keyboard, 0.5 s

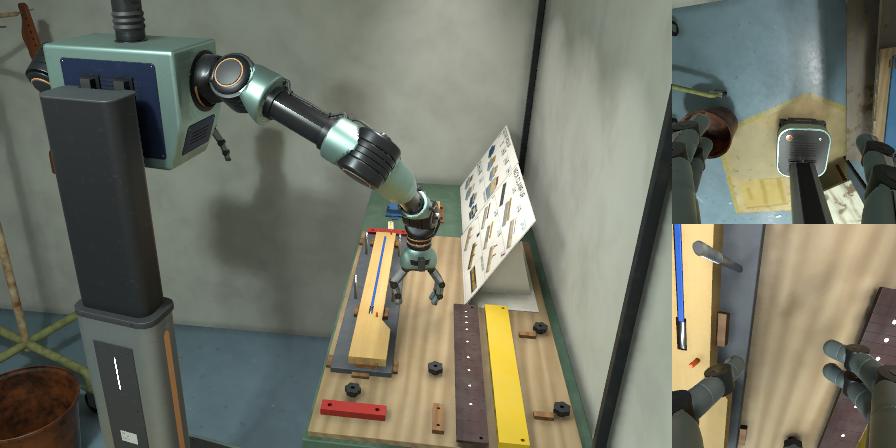R 199 844 1364, 1 100 0, 100 -1 9, 70, tips 0 -44 145, 12 43 147, -12 43 146. L -418 660 1942, 1 100 0, 94 -1 -34, 126, tips 0 75 145, 12 -74 147, -12 -74 147. Base. Camera 936, 0 42 91, 100 0 0

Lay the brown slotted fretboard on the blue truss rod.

R> d2 f1 s2 L> d3 r1 s2 B 13 -94 -12.2
